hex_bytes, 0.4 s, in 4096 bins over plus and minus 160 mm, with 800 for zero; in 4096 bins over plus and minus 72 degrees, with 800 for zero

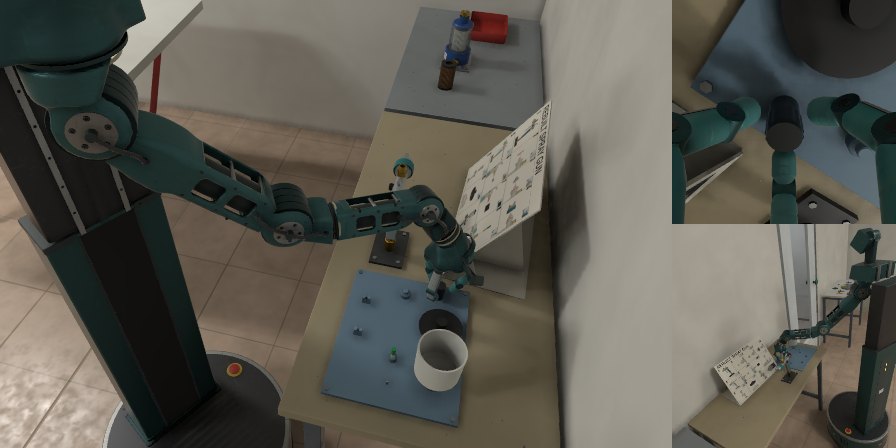R 246 893 713, 0 100 -1, -100 0 8, 38, tips 0 -27 152, 23 14 153, -23 13 152. Base. Camera 1735, 1 70 71, 100 -2 0

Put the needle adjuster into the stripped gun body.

8027FF816800800800CA880083E7FA7BE7D57FF8367E27FF800800800
